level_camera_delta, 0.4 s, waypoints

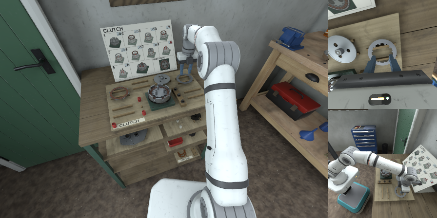R 128 500 724, -1 100 -1, 98 1 22, 38. Camera 569, 0 76 65, 100 0 0

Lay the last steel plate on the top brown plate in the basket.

R500510502501500500500
